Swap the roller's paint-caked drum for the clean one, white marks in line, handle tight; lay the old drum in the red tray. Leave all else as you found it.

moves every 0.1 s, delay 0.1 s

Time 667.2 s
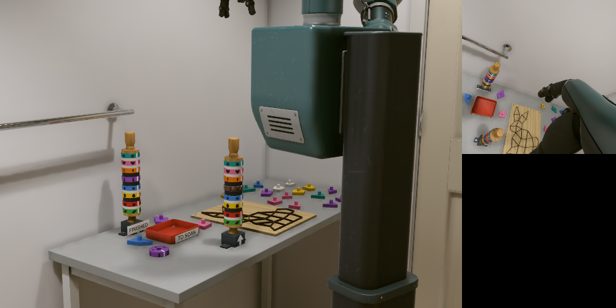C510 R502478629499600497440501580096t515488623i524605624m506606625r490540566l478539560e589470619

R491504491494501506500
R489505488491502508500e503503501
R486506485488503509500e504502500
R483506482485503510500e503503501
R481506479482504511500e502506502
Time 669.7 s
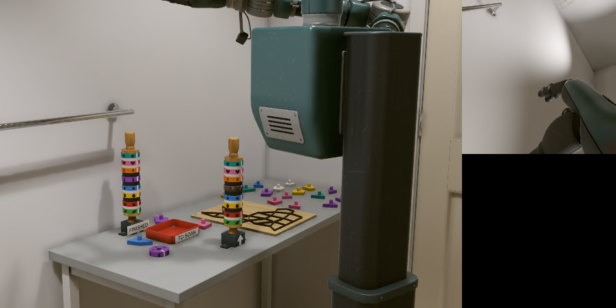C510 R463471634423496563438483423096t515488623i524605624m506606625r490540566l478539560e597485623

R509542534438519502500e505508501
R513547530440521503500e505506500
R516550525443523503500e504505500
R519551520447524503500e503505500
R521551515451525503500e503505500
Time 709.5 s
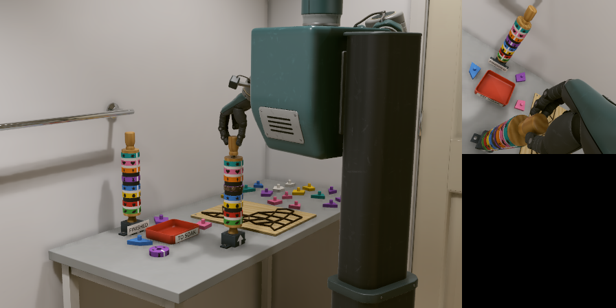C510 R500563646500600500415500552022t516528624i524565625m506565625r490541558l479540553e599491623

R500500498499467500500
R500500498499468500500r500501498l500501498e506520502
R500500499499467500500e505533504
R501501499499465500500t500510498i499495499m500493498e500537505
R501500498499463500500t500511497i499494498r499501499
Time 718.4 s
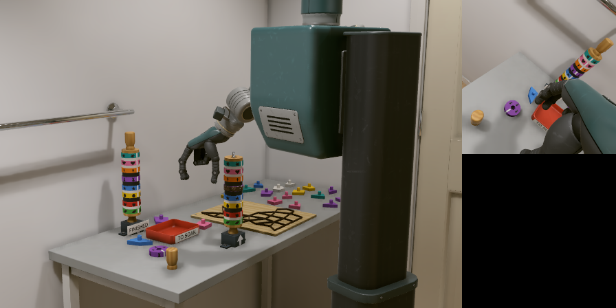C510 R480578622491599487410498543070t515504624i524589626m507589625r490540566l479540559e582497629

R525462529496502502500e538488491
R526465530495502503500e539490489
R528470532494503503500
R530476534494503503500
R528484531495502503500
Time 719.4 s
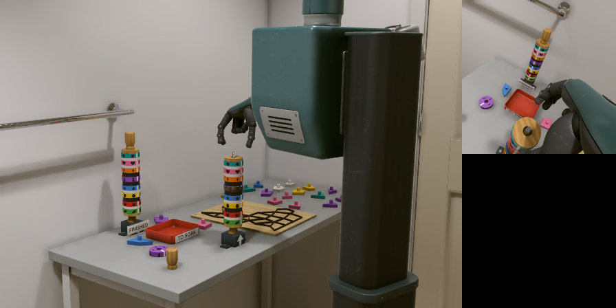C510 R501570648481595474413496549070t515504624i524589625m507589625r490540566l479540559e606500622

R500542497
R500540496
R499532496
R498522495
R498511496
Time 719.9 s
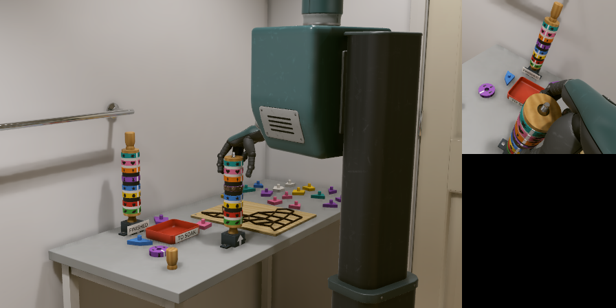C510 R501586647481595474413496549070t515504624i524589625m507589625r490540566l479540559e602507625

R499503497
hold
hold
R499499500t500502500i500499500m500499500
R499498501t500506500i500495500m500495500
hold
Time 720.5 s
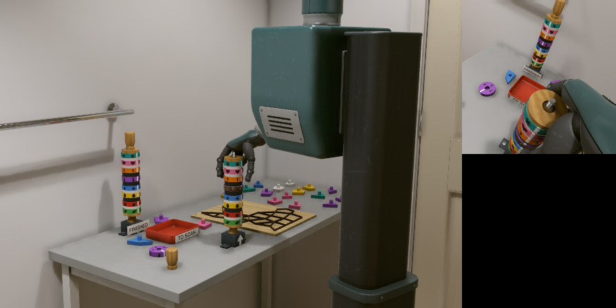C510 R500587647481595474413496549069t515505624i524589625m507588625r490540566l479540559e601507625

Rt500505500i500495500m500495500
Rt500505500i500495500m500495500
Ri500495500m500495500
Rt500504500i500495500m500495500
Rt500504500i500495500m500495500
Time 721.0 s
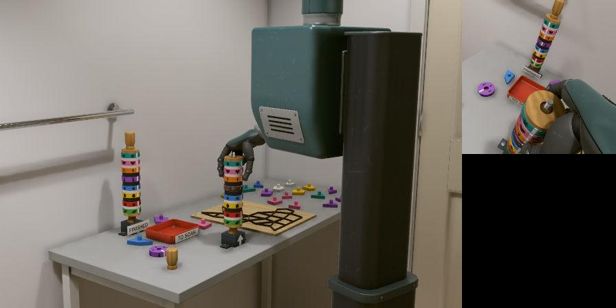C510 R500587647481595474413496549053t515513624i524581626m506580625r490540566l479540559e601507625

Rt500504500i500495500m500495500
Rt501500500i500499500m500499500
Rt501506500i499497500m500497499r500500499
Rt501513498i499495499m500495498r500500497l500500497
Rt501517498i499492499m500493498
Rr500500497
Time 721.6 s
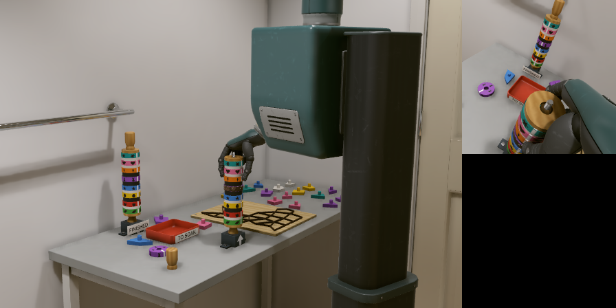C510 R500587647481595474413496549048t515515624i524578625m506577625r490540564l479540557e601507625

Rt501516498i499491499m500491498r500500497l501501498
R500494498l501501498
R500488498r500500497l501501498e502495499
R500479498r500500497l500500498e504490498
R499471498
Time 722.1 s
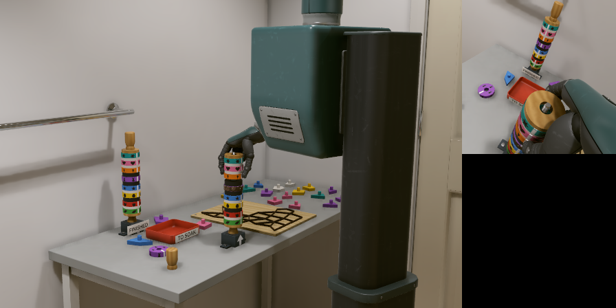C510 R500581647481595474413496550047t515515624i524578625m507577625r490540559l479541554e602504624

R500467498r500501497l500500498
R500466498
R499465498
R499465498t500517497r500501499l500501499
R498467498e503488497
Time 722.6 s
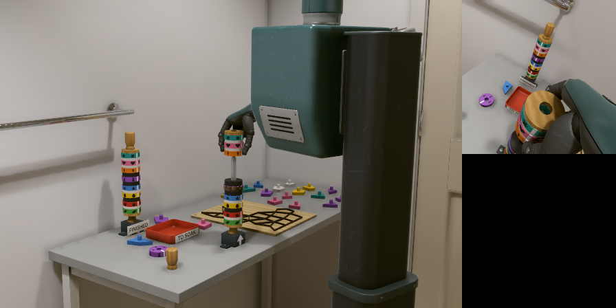C510 R500565647481595475413496549047t515515624i524578625m507577625r490541557l479541552e606499622

R497472495500501500500
R493481489i500491499r499501499
R489491482500502500500
R482501474500503500500
R478509467500504500500
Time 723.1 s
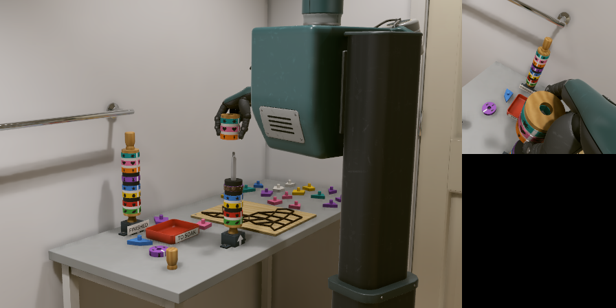C510 R496557641480595475415496552047t514515624i524578626m507577625r490542556l478542551e605494622

R476516464500504499500e481502508
R477521465500504500500t503517498r500501500
R480529469500504500500
R484535474500503500500
R488541480500503500500
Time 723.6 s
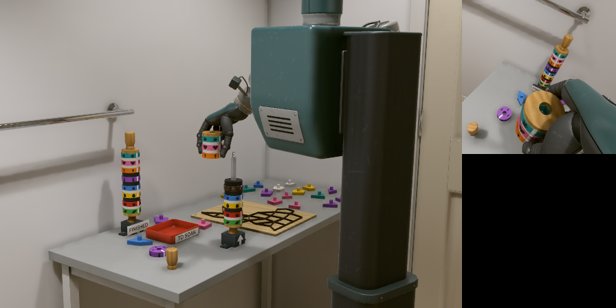C510 R484573623480595476418497558047t515515625i524578626m507577625r490543556l478542551e593499627

R491544485
R494545489e486530505
R495545491501501500500
R496546492
R496547492
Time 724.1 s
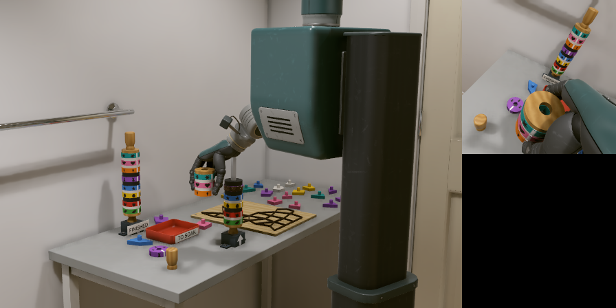C510 R481598619480595477420497559047t515515625i524578626m507577625r490543556l478542551e585516629

R496547492500501501500e490534497
R496546493
R497544493
R498542494
R499537496
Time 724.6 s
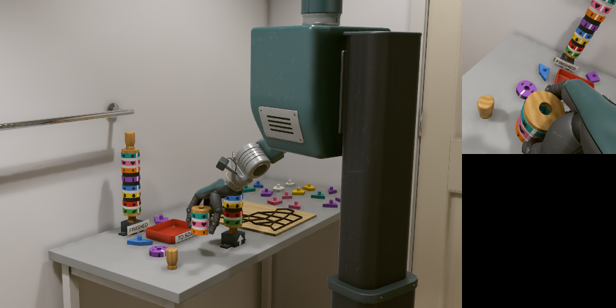C510 R479620616479595476420497560047t515515625i524578626m507577625r490543556l478542551e580534626

R499531497501501500500
R500522498
R500514499
R500506499e496501500
Re497498501
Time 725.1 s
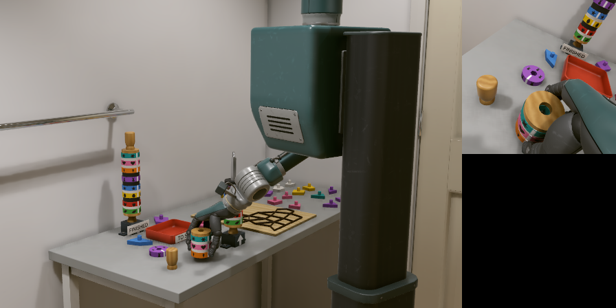C510 R479631615479595477421497561047t515515625i524578626m507577625r490543556l478542551e578542623

Rt501517497m499493499
hold
hold
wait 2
R500499500
hold
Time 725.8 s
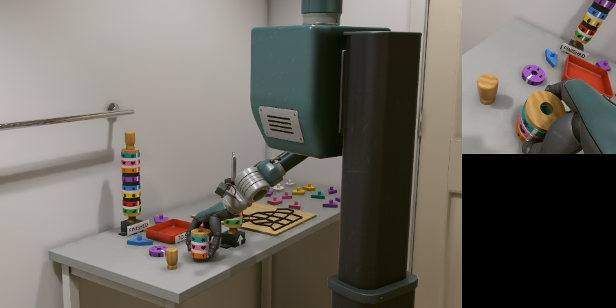C510 R479631615479595477421497561047t515515624i524578626m506577626r490543556l478542551e578542623

hold
hold
R499502499
R499504499500500499500
R499506498
R500507499
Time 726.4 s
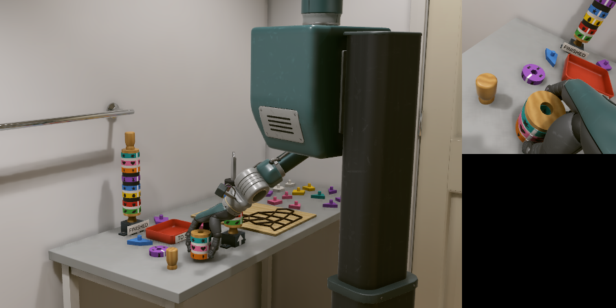C510 R479632616479595477421498561047t515515624i524578626m506577626r490543556l478542551e577542623

R500506499
R500504499
R500504498
hold
R501503498500500499500
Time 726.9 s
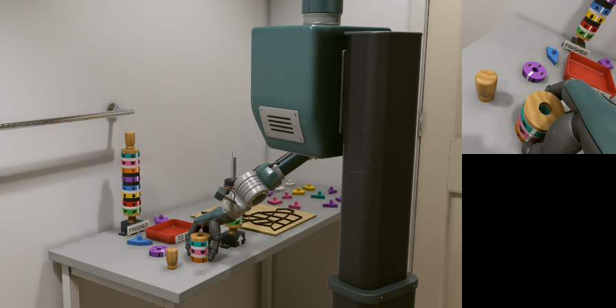C510 R479634616479595478421497561047t515515624i524577626m506576625r490543556l478542551e577544622

hold
Rt501513498i499494499m500495499
R501502498t500504500i500498500m500498500
R501500498t500499500i500501500m500501500
Rt500499500i500502500
Rt500499500i500502500m500502500
Rt500498500i500503500m500503500
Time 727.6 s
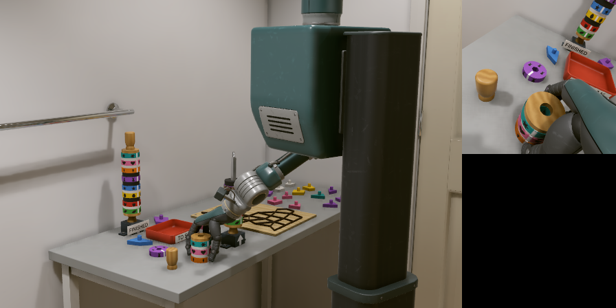C510 R479634616480595478421497561052t515512624i524579626m506577625r490543556l478542551e577544622

R500498499t500495500i500506500m500507501r500499501l500499501
R501493500t500493500i500508500m500512501r500499504l500498504
R502485501t500495500m500509501l500499503
R502472501t500498500m500504500r500499507l501498503
R501461501i499501500l501499504
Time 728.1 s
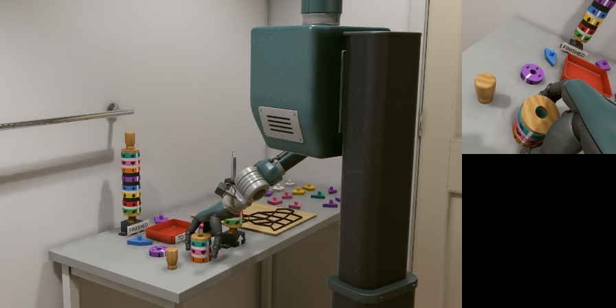C510 R480625617480595478421497561067t515506625i524587626m506588626r490541562l478539555e579539624

R500456501r500499505l501499504e506468510
R501455501r500500502e506466509
R502453503r500500502l500500502e508462508
R504450505r500500501
R505448507500499500500
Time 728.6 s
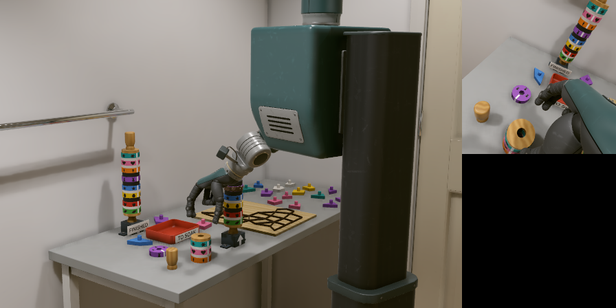C510 R481603619480595478421497561067t515506624i523588626m506588625r490540566l478539559e584521628

R505447507
R506446508499498500500
R507447510e514457496
R510450515500498500500e517459494
R515454521500497500500e521468491
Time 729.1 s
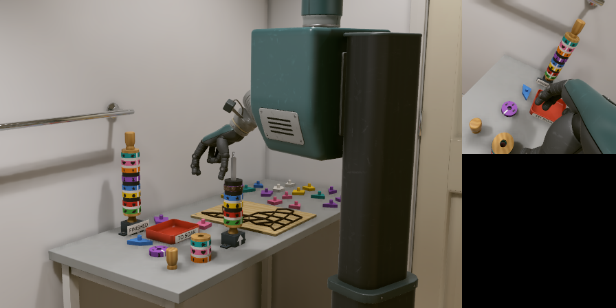C510 R485575625480595477419497558067t515506624i523588626m506588625r490540566l478539559e592500627

R520461528499496500500e528484490
R524470533499496500500e528499490
R526479537500495501500e525505491
R526488536500495501500
R520501528500496500500
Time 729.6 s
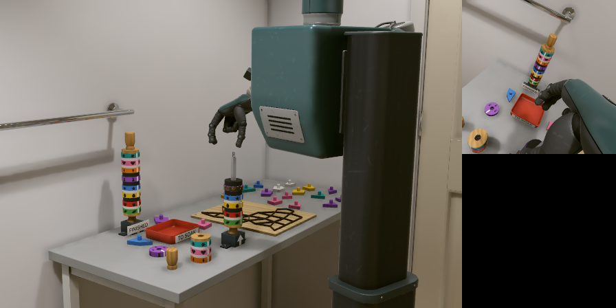C510 R499561645480595475415496552067t515506624i523588626m506588625r490540566l478539559e606498622

R513514518500497500500
R506528507500498500500
R502537501
R500541497e490511505
R499542497
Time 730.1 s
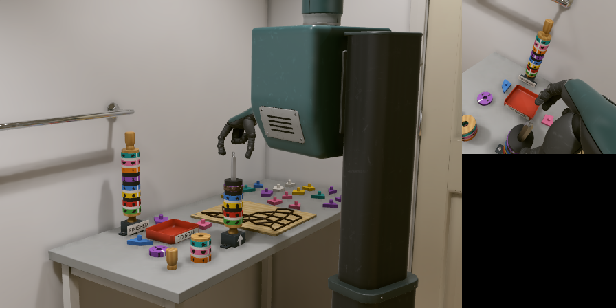C510 R501578649481595474413496550067t515506624i523588626m506588625r490540566l478539559e605504623

R499541497
R499538496
R499528496
R498518496
R499508496
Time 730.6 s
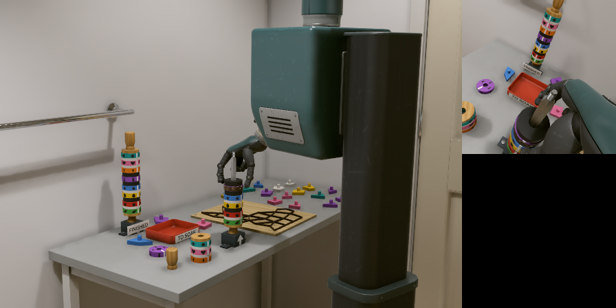C510 R500593648481595474413496550067t515506624i523588626m506588625r490540566l478539559e600511625

R499502497
hold
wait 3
R499499497
hold
hold
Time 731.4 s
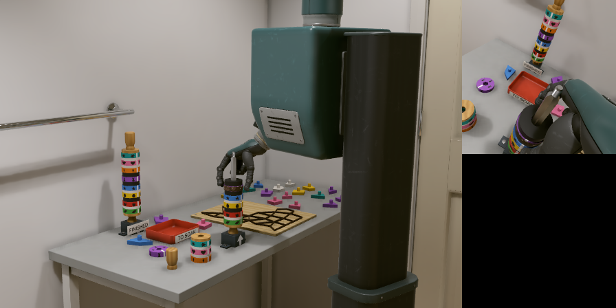C510 R500594647481595474414496550067t515506624i523588626m506588625r490540566l478539559e600511625

R500499498
hold
Rt500502500i500498500m500497500
Rt500505500i500496500m500495500
Rm500495500
Rt500504500i500496500m500495500
Rt500504500i500496500m500495500
Rt500504500i500496500m500495500
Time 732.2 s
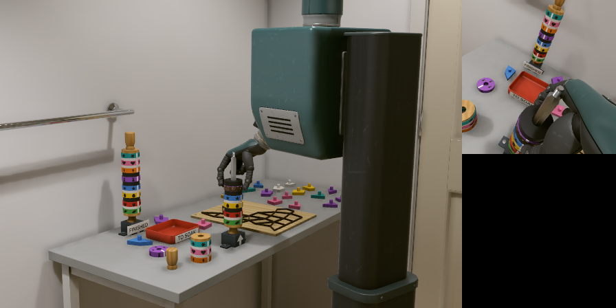C510 R500594647481595474414496550057t515511625i523583626m506582626r490540566l478539559e600511625

Rt500504500i500495500m500495500
Rt500504500i500495500m500495500
Rt500499500i500495500m500499500
Rt500502500i500499500m500499500
Rt501509499i500497499m500496498r500500498l501501499
R500499498t501516498i500495499m500493498r500500497l501500497
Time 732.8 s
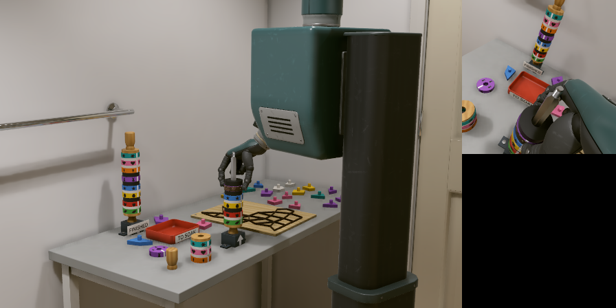C510 R500594648481595474414496550049t515514624i524578625m506577625r490540565l479539559e600511625

Rt501517498i499493499m500492498
Rt501517497i499491499m500491498r500500497l501500497
Rr500500497l501500497
R500497498
R500491498r500500497l500500498
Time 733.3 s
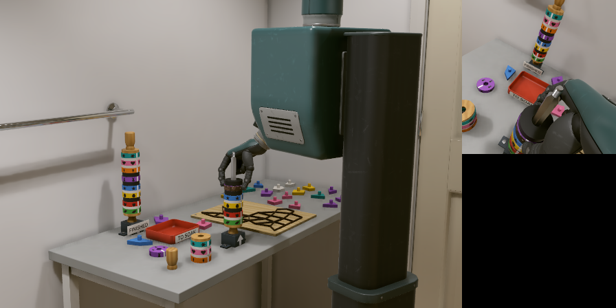C510 R500593648481595474414496550047t515515624i524578625m507576625r490540561l479539555e600511625

R499483498l500500498
R499474498
R500468498r500501497l500501498e506485497
R500465498
R499466498
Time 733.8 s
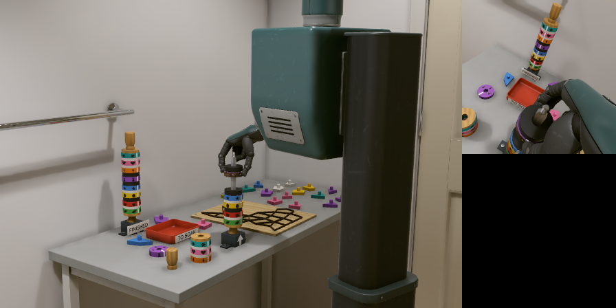C510 R500580648481595475414496550047t515515624i524578625m507576625r490541558l479540552e603505624

R499466498
R499466499r499501499l500501499
R499466499
R499468498
R496470499500503500500r500502499l500501500e502488498
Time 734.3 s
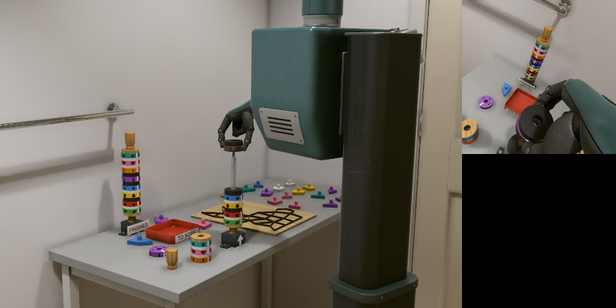C510 R500563648481595474413496550047t515515624i524578625m507576625r490542556l478541551e607500622

R490477501500508500500
R480491503500516499500
R472503505500522499500
R467510507501526499500e469498511
R466514507501528500500e465514513
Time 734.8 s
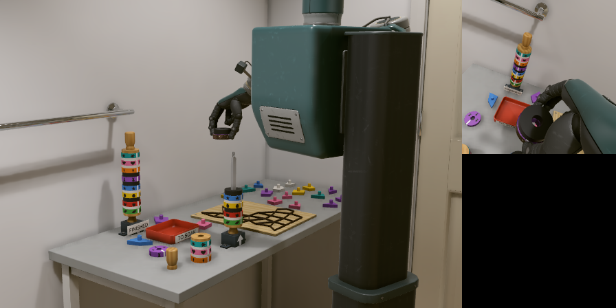C510 R489559650476595481432497574047t515515624i524578625m507576625r490543556l478542551e597494625

R466520507501528501500e460520513
R467527507501528501500e455518511
R469534506501526501500e453519508
R473540505501523500500
R477544504500520500500
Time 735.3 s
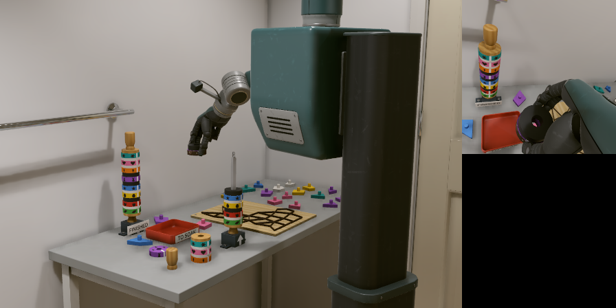C510 R472575655469595495473497596047t515515624i524578625m507576625r490543556l478542551e573504630

R480546503500517500500
R481548503500516500500e459532495
R481548503501516500500e457531492
R481548503501516500500e457532488
R482548503501515500500e459536484
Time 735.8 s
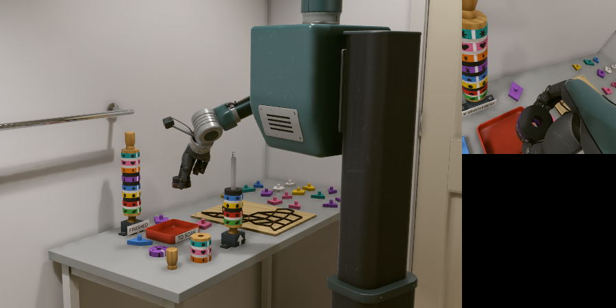C510 R461601658469595504503497600047t515515624i524578625m507576625r490543556l478542551e551521627

R482543503501515501500e460535480
R484542502500514500500e461535476
R487531501500511500500e468527478
R492520500501507500500
R497509500501503500500
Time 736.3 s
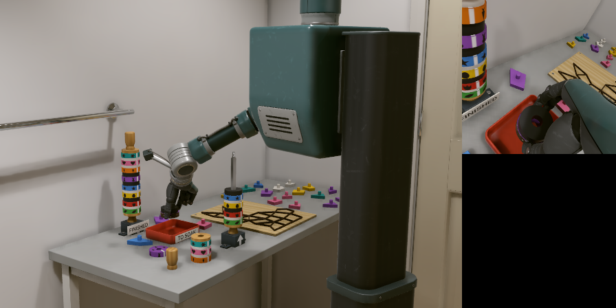C510 R453620660470595510525497597047t515515624i524578625m507576625r490543556l478542551e534535616

hold
hold
R500499498
R500500498
R499503498
R499508499
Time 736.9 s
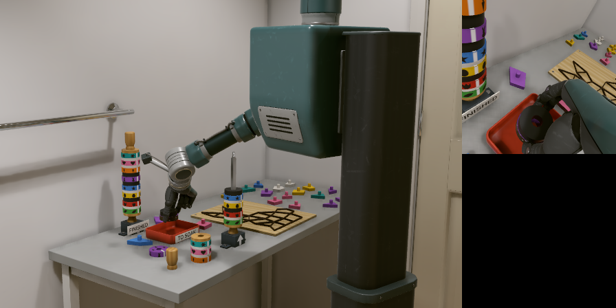C510 R453621660470595511526497597047t515515624i524578625m507576625r490543556l478542551e533537615

R499515499499500500500
R500520499
R501522499
R500520499
R500514499
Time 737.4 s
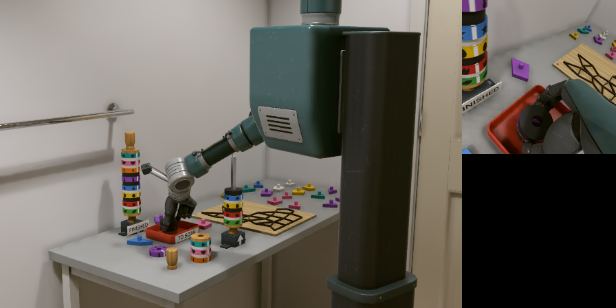C510 R453632660470595510526498597047t515515624i524578625m507576625r490543556l478542551e530544610

R500508498
R501503499
hold
hold
R500501498t500509499i500496499m500496499
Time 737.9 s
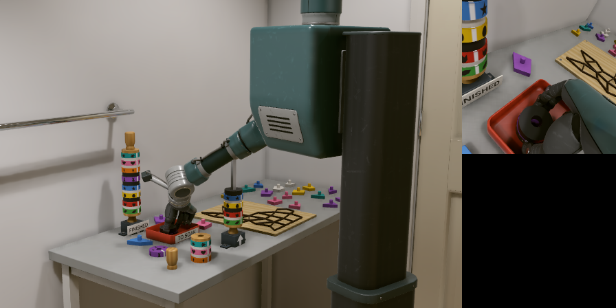C510 R453633660470595510526498597047t515514624i524577625m507576625r490543556l478542551e529546608

R500499498t500501500i500499500m500499500
Rt500499500i500501500m500501500
Rt500499500i500502500m500502500
R500497498499500498500t500499500i500503500m500503500
R500496498499500496500t500498500i500503500m500503500
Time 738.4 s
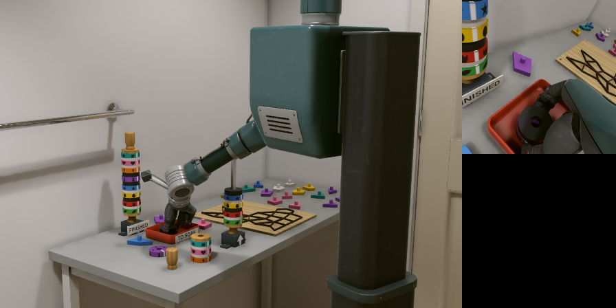C510 R453633660472595509526498597052t515512624i524579625m507578625r490543556l478542551e529545609

R499494499499500495500i500503500m500503500
R499494499499500495500t500499500m500503500r500499502l500499501
R499493499499500494500r500496504l500500503
R499494498498500494500t500501500m500502501r500499505l500499504
R499494498498500495500r500499503l501498506
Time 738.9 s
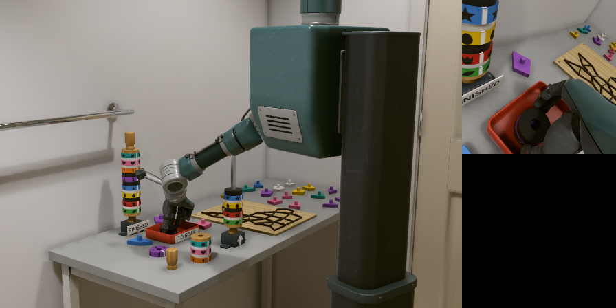C510 R452631660481598507525498597057t515510624i524582625m507582625r490540559l478541553e525544606

R500495498499500496500r500501505
Rl501499502
R500498498500500499500l500500502
Rr500500502
hold
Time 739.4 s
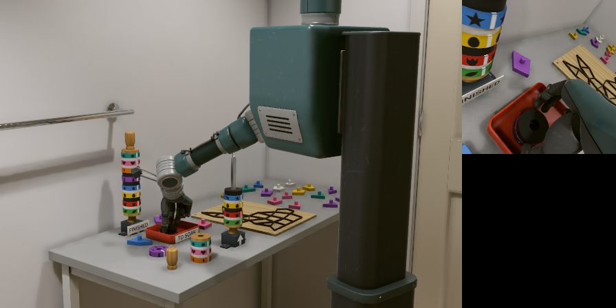C510 R452629660485599506525498597056t515511624i524582625m507583625r490541565l478539559e523544605

Rl501500501
Rr500499501
R501499499
R502499499
hold
R501499499
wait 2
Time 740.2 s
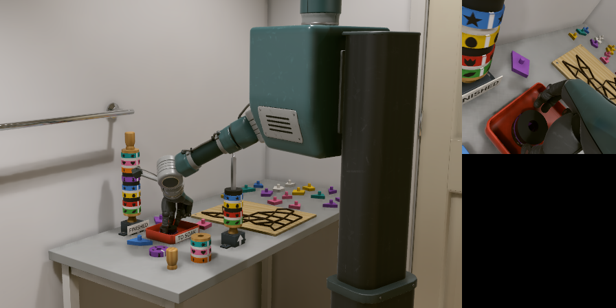C510 R453629660485599506525498597056t515511624i524582625m507583625r490540566l479539559e523544605

R500500498t500505500i500495500m499495500
R499500498
Rt500505500i500495500m500495500
R500499498t500504500i500495500m500495500
Rt500499500i499500500m500495500
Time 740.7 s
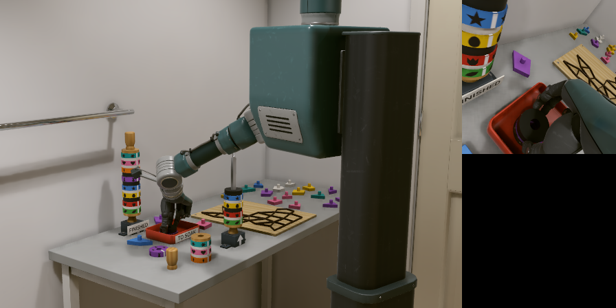C510 R452630660485599506525498597047t515515624i524577625m506577626r490540566l479539559e523544605

Rm500495500
Rt500504500i500498500m500499500
Rt500512499i500495500m500497499r500500498l500500498
R501498499t501518498i500492499m500495498r500500497
R501491499i499492499m500493498l501500497
